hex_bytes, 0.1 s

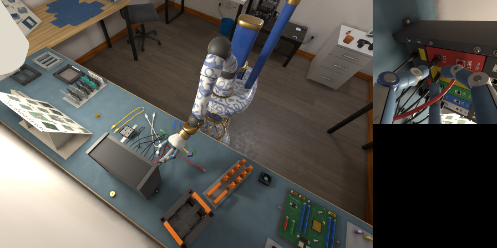R -67 807 292, -64 48 -60, -64 -76 7, 22, tips 0 -19 147, 16 9 147, -17 10 146. Base. Camera 953, 6 85 52, 100 -7 0

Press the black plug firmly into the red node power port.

800800800800800800D7B800800800800800800800800800800800800
